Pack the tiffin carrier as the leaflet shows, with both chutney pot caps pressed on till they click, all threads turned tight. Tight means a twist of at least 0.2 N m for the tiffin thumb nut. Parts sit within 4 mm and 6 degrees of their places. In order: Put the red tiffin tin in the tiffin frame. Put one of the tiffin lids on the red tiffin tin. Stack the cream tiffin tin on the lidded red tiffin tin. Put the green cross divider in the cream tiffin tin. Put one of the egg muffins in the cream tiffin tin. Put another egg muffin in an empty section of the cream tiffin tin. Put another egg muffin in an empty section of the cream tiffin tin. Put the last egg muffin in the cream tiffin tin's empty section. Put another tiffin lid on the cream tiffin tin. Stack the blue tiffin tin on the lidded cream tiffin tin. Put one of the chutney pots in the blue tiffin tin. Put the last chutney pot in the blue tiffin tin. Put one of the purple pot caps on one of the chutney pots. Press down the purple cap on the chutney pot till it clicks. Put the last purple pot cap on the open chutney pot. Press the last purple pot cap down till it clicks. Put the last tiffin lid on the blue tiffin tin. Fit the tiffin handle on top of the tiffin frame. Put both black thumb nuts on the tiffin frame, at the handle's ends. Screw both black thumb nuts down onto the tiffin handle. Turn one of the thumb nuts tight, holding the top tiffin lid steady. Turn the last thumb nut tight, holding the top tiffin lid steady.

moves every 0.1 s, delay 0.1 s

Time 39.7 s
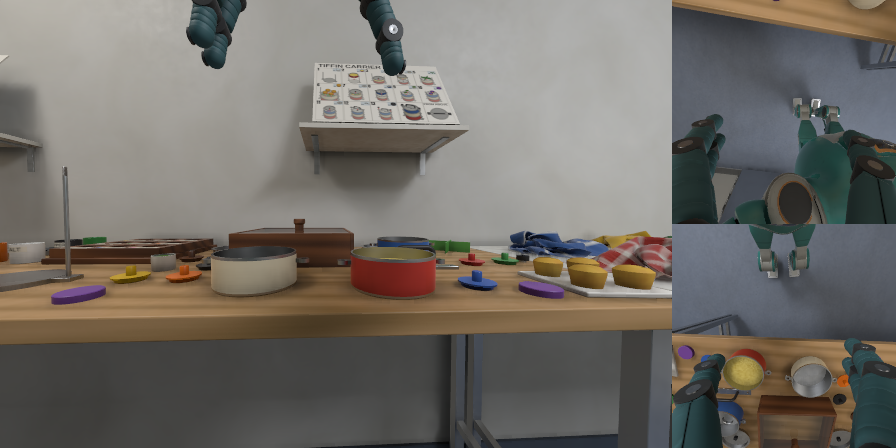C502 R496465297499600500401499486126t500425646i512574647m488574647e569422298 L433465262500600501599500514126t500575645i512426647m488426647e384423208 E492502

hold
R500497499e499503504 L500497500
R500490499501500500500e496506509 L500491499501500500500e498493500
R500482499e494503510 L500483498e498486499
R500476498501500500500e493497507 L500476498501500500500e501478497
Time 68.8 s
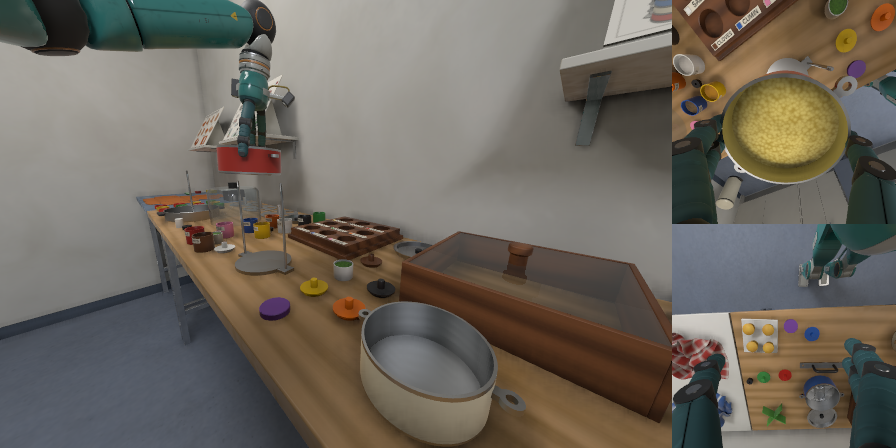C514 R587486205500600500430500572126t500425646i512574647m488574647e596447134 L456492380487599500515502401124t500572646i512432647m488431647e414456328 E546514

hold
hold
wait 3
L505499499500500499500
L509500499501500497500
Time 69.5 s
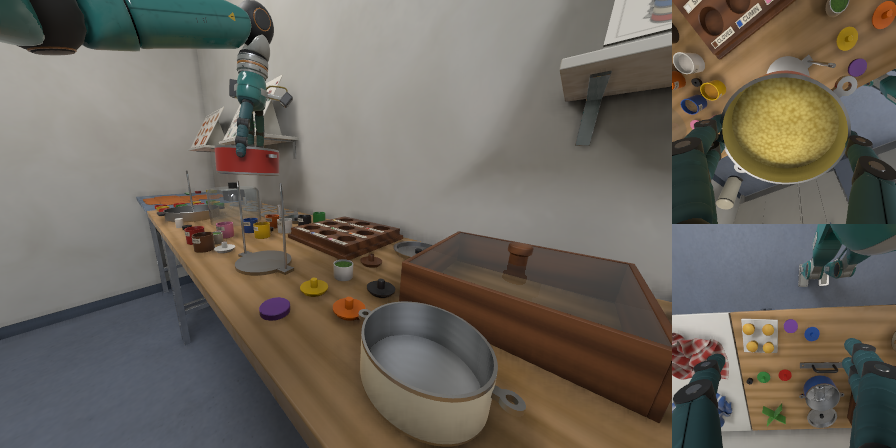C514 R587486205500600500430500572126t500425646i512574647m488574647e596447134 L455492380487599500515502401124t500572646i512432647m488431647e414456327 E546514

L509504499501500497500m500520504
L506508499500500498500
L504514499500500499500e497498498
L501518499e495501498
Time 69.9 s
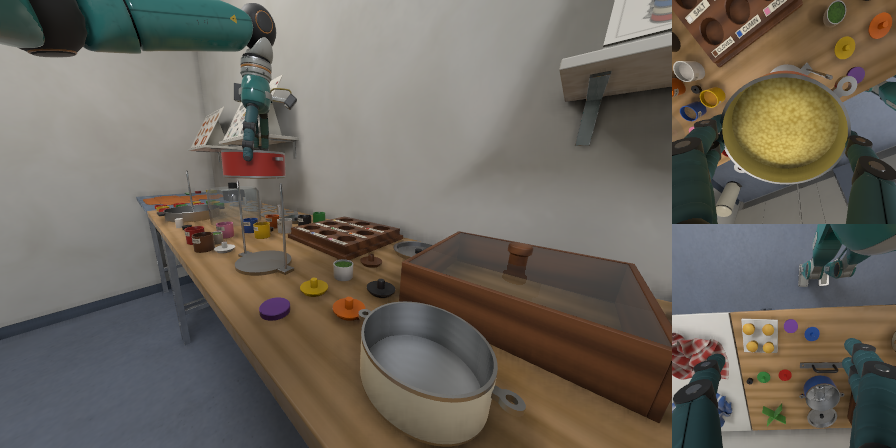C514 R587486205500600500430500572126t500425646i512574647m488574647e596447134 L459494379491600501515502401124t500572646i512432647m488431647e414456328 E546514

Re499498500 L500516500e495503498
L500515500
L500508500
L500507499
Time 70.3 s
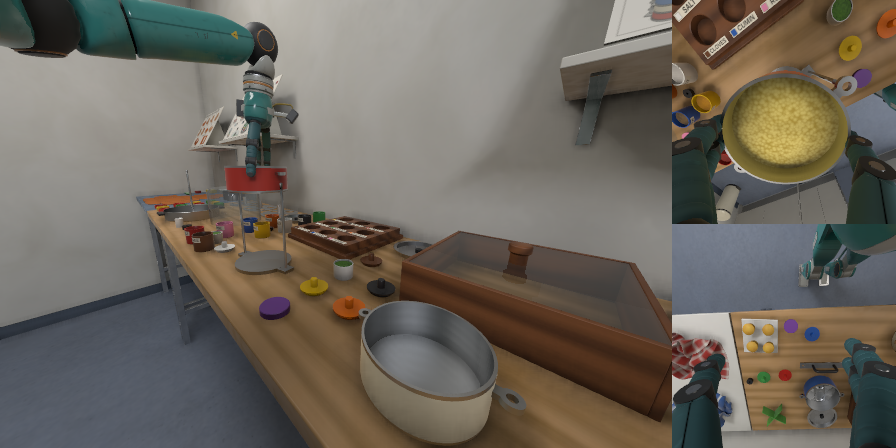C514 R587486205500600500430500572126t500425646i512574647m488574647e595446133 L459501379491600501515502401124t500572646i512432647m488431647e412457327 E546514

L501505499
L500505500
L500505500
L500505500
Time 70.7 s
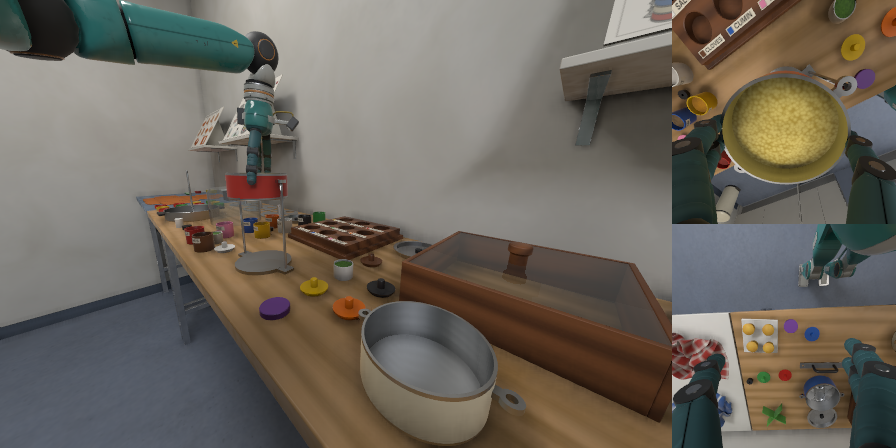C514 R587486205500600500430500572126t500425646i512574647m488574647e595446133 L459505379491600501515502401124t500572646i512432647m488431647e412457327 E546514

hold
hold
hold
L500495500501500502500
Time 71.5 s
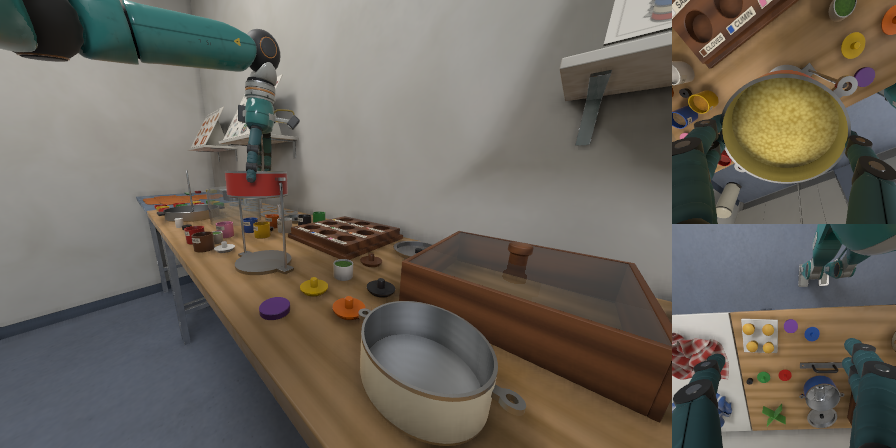C514 R587486205500600500430500572126t500425646i512574647m488574647e596446133 L459502379489599501515502401124t500572646i512432647m488431647e413457328 E546514

L500476499500500501500
L498481500
L494486501
L491492501
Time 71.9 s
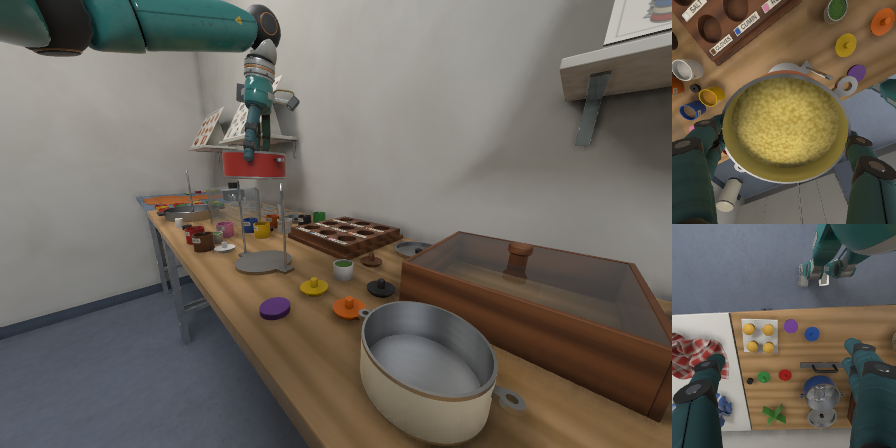C514 R587486205500600500430500572126t500425646i512574647m488574647e595446133 L459493379488599501515502401124t500572646i512432647m488431647e415456328 E546514

L491496500
L494499500
L498499500
hold
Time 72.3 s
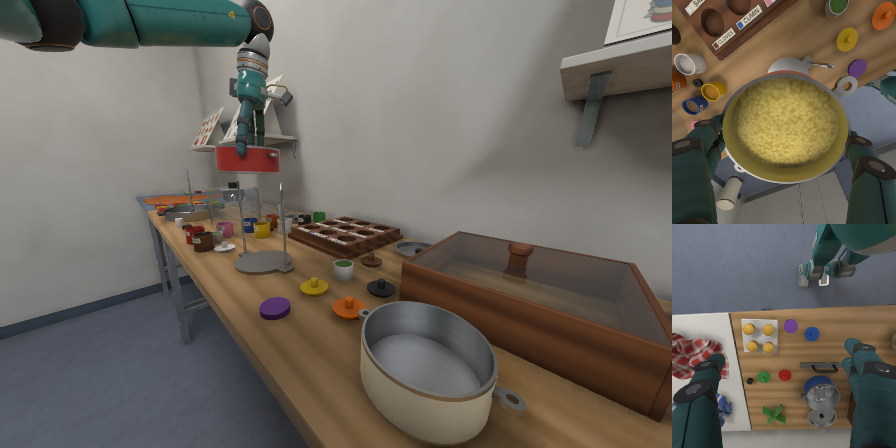C514 R587486205500600500430500572126t500425646i512574647m488574647e596446133 L456491380488599501515503401124t500572646i512432647m488431647e414455327 E546514

hold
hold
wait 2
L505499498501500499500
L509501497501501498500
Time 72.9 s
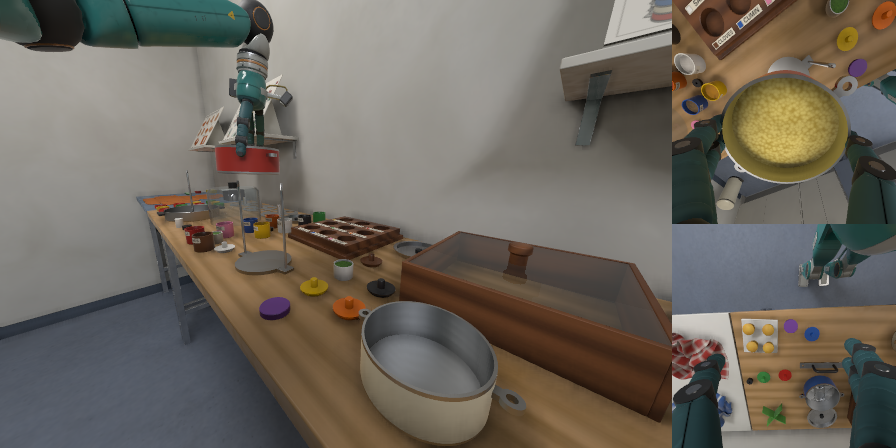C514 R587486205500600500430500572126t500425646i512574647m488574647e596446133 L456491380488599501515503401124t500572646i512432647m488431647e414455327 E546514

L509505497501501498500
L507509498
L503515499
L501521499
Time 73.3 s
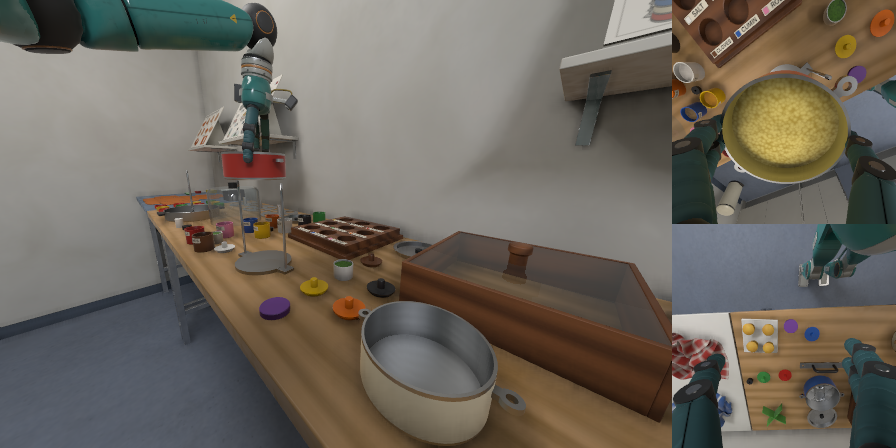C514 R587486205500600500430500572126t500425646i512574647m488574647e595446133 L459495379490599502514504401124t500572646i512432647m488431647e413455327 E546514

L500520500
L500516500
L500511500t500473505i500523504m500519503
L500508499
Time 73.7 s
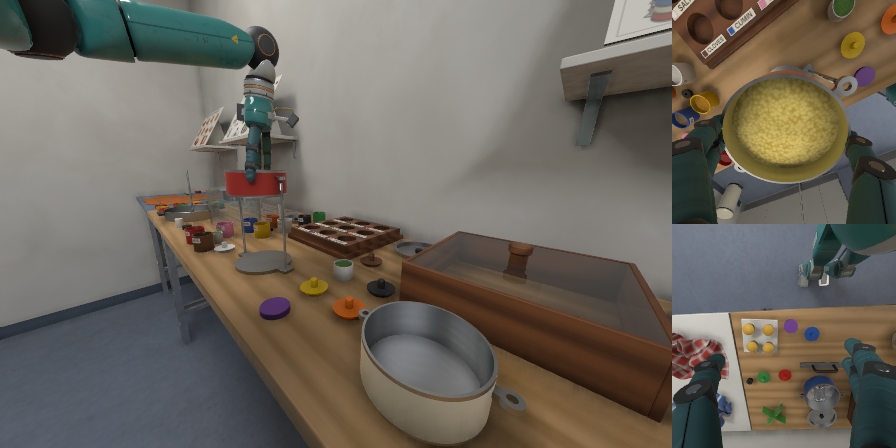C514 R587486205500600500430500572126t500425646i512574647m488574647e596446133 L459504379490599502514503401124t500572646i512432647m488431647e412457327 E546514

L500506499
L500506500
L500505500
L500504500
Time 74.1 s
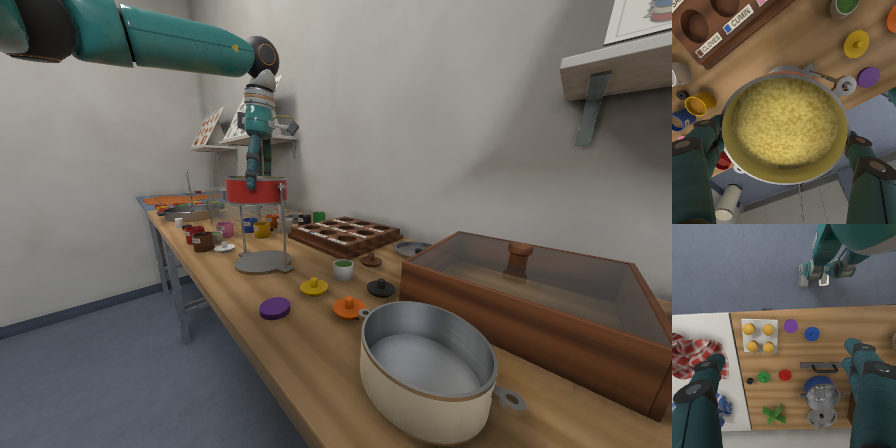C514 R587486205500600500430500572126t500425646i512574647m488574647e596446133 L459507379490599502514503401123t500571646i512431647m488430647e411458327 E546514

hold
hold
hold
hold
L500503500
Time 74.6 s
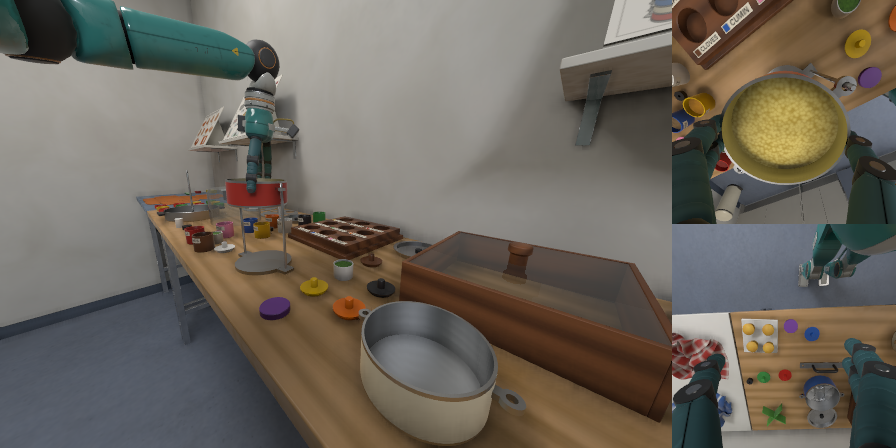C514 R587486205500600500430500572126t500425646i512574647m488574647e595446133 L459508379490600502514503401123t500571646i512431647m488430647e411458327 E546514

L500509500
L500517500
L500529500500500500500
L500534501
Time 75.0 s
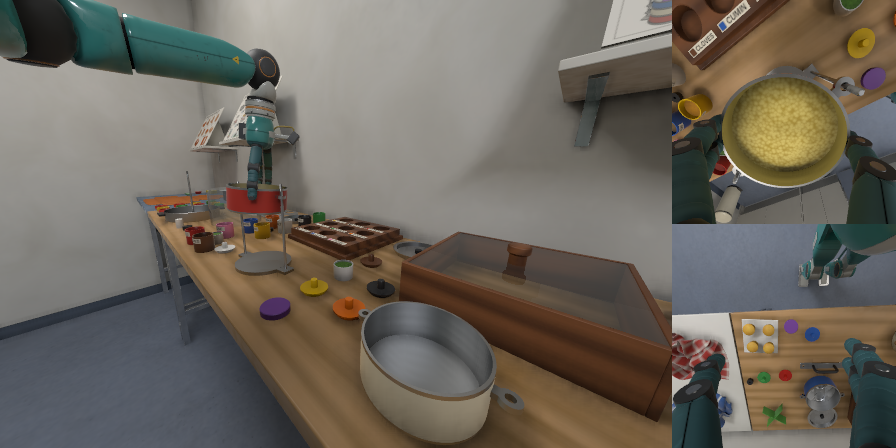C514 R587487205500600500430500572126t500425646i512574647m488574647e595446134 L459514379490600502514503401123t500571646i512431647m488430646e411459327 E546514

L499533500
L500535499
L500536500
L500533500e502507502
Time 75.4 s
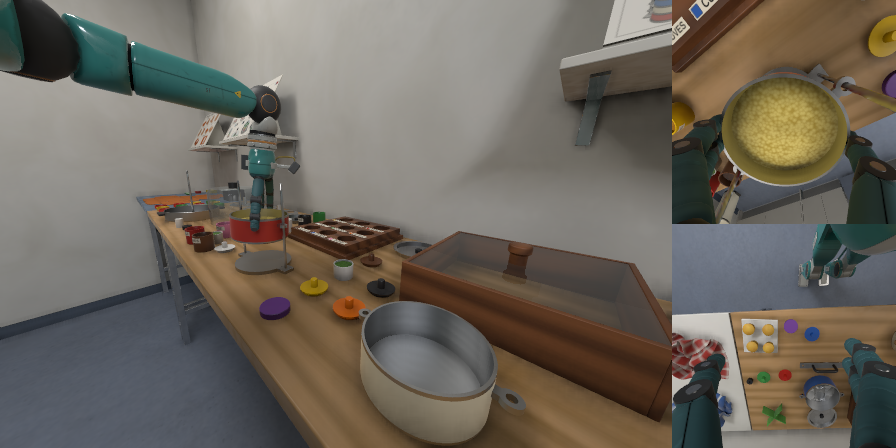C514 R587486205500600500430500572126t500425646i512574647m488574647e596446134 L459530379491600502514503401123t500571646i512431647m488430646e410463327 E546514

L499528500e502507502
L500519500e502506502
L500514500e503503502
L500508500e501502501
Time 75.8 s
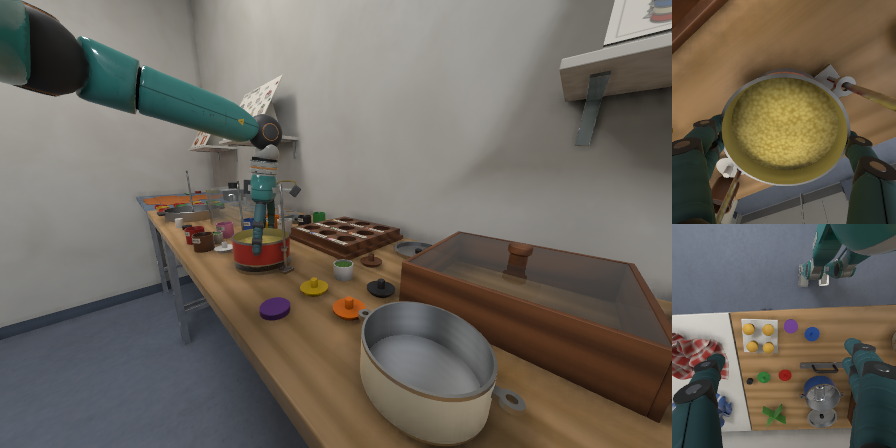C514 R587486205500600500430500572126t500425646i512574647m488574647e596446134 L459541379491600502514503401123t500571646i512431647m488430646e411467328 E546514

L500504500
hold
L500501500
hold
hold
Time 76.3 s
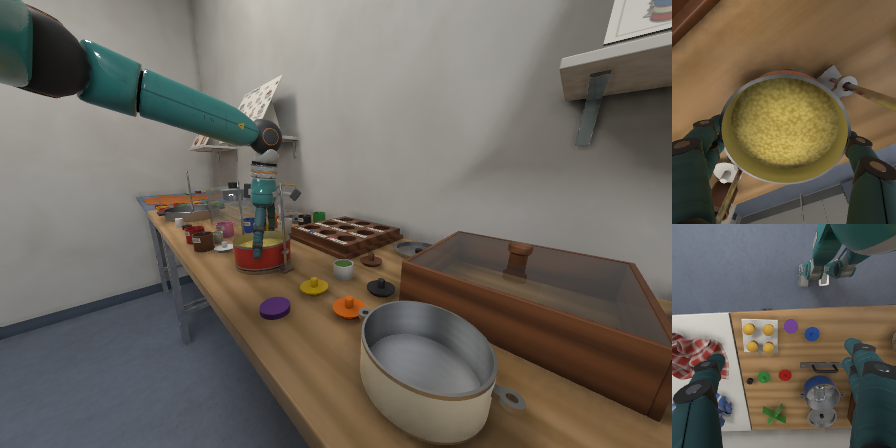C514 R587486205500600500430500572126t500425646i512574647m488574647e596446134 L459543379491600502514503401123t500571646i512431647m488430646e411467329 E546514

L500502500t500488504i500512503m500510503
Lt500501500i500500501m500500501
Lt500501500i500499500m500499500
Lt500502500i500498500m500498500
Lt500502500i500497500m500497500
Lt500506497i500492497m500492497
Lt500509495i500492496m500492496
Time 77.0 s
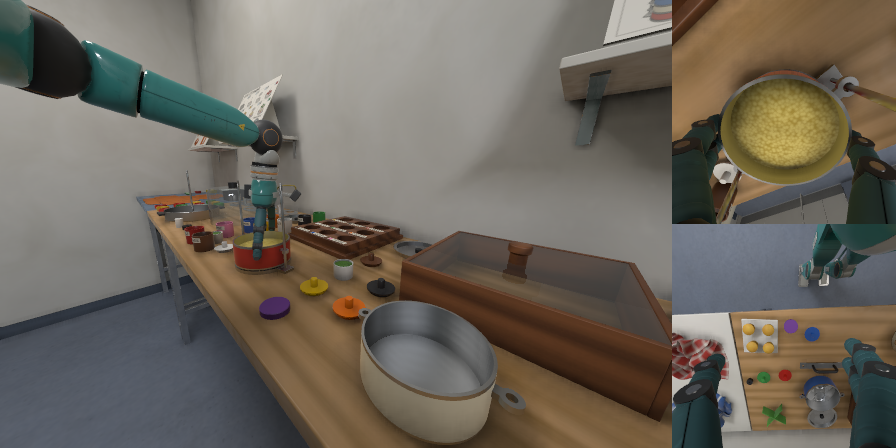C514 R587486205500600500430500572126t500425646i512574647m488574647e596446134 L459543379491600502514503401126t500576645i512427646m488427646e411467329 E546514

Lm500494497
Lt500502498
Lt500499500
hold
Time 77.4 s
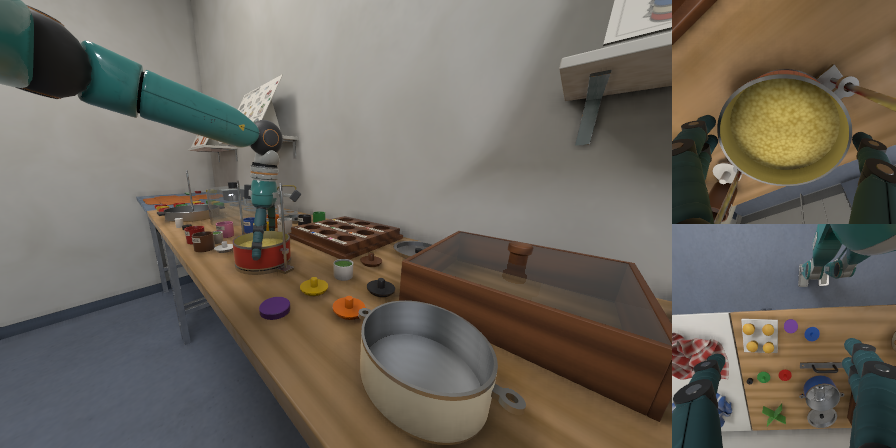C514 R587486205500600500430500572126t500425646i512574647m488574647e596446134 L459543379491600502514503401126t500582641i512419643m488419643e411467329 E546514

hold
L500497500
L500493500
L500485500
L500476500
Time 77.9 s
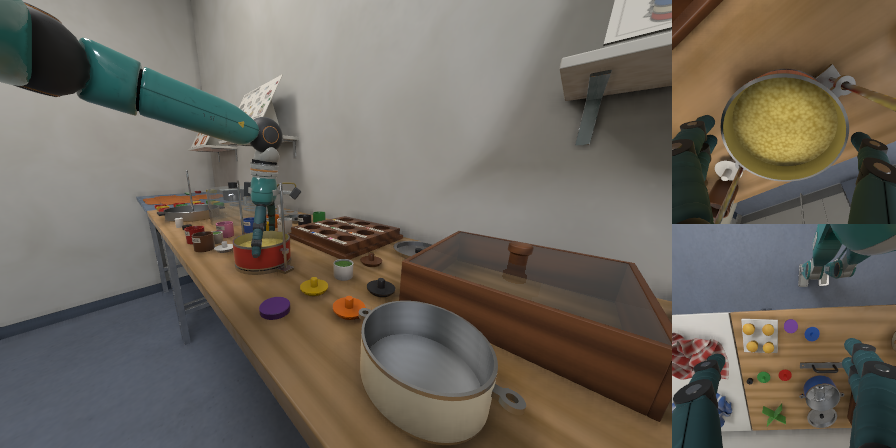C514 R587486205500600500430500572126t500425646i512574647m488574647e596446134 L459541379491600502514503401126t500582641i512419642m488419643e411467329 E546514

L500466499
L500457500499500498500
L500450500499500497500
L500448500499500496500
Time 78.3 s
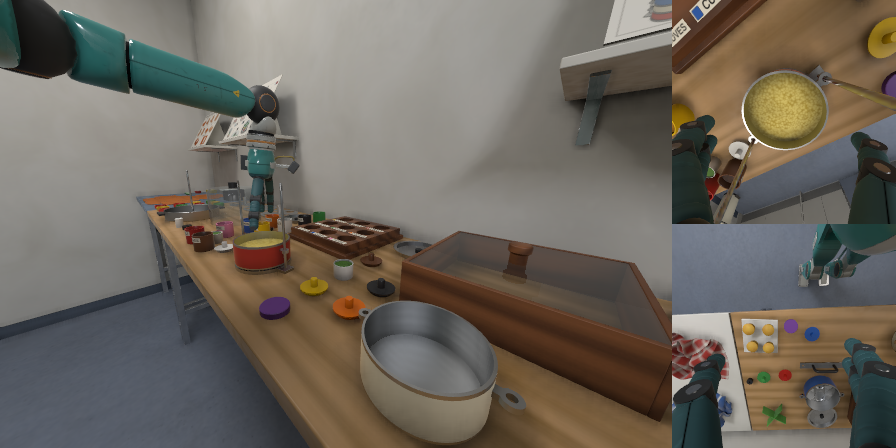C514 R587486205500600500430500572126t500425646i512574647m488574647e596446134 L459525379493600502514503401126t500582641i512419642m488419643e410462327 E546514

L500451500499500496500
L500458500499500496500
L500468500499500497500
L500478500
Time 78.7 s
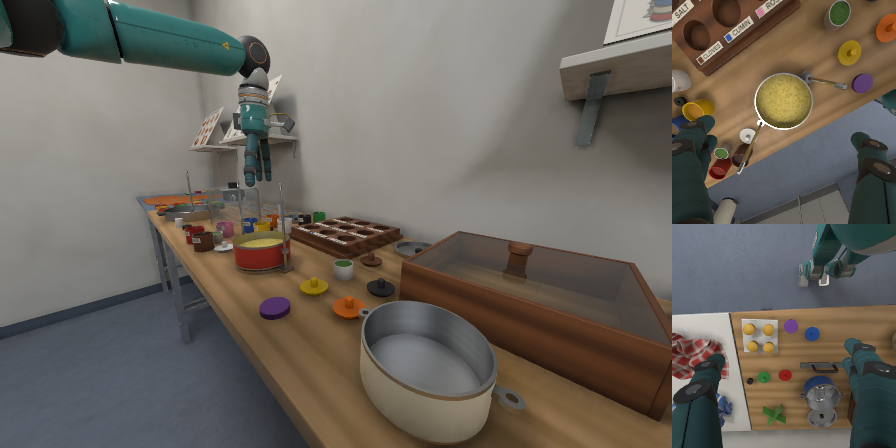C514 R587486205500600500430500572126t500425646i512574647m488574647e596446134 L459505379499600501514501401126t500582641i512419642m488419643e409457325 E546514

L500488500
hold
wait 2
L500500500
hold
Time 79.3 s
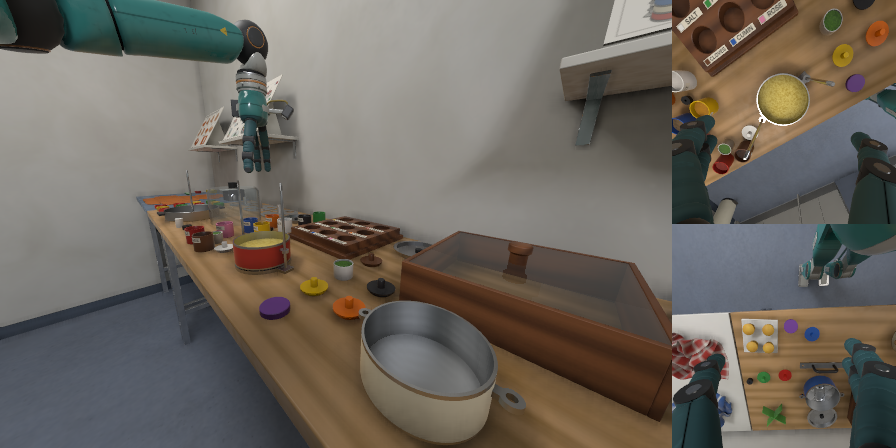C514 R587486205500600500430500572126t500425646i512574647m488574647e596446134 L459500379499600500514501401126t500582641i512419642m488419643e409456325 E546514

L500500500500500499500
hold
hold
hold
B503502500
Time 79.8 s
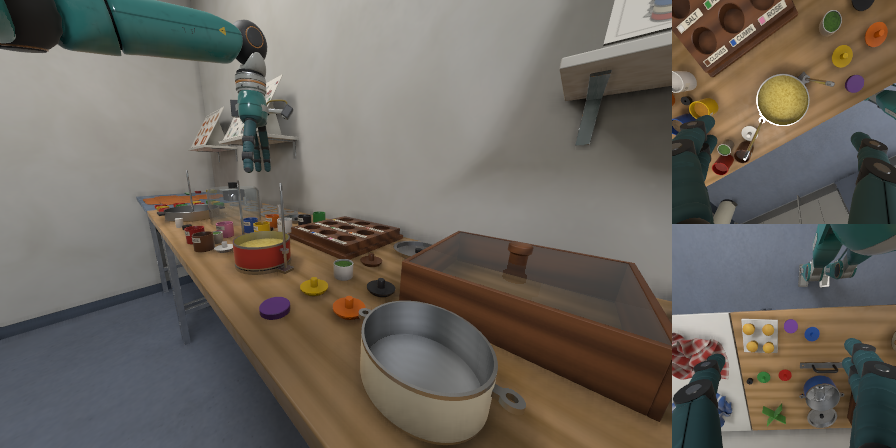C514 R587486205500600500430500572126t500425646i512574647m488574647e596446134 L459500379500600500514500401126t500582641i512419642m488419643e409456325 E546514

B513507500
B526513499
B539519498
B547524498
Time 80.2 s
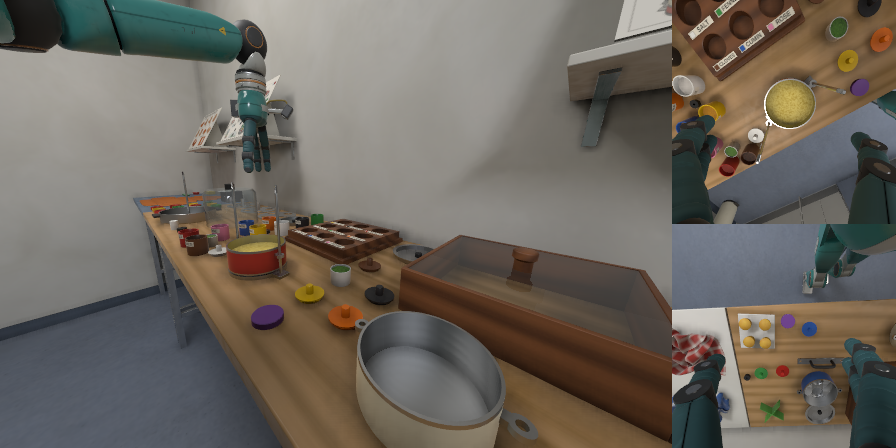C514 R587486205500600501430500572126t500425646i512574647m488574647e595446132 L459500379500600501514501401126t500582641i512419642m488419643e408456324 E546514

B550526498
B549525498
B543522498
B533517499
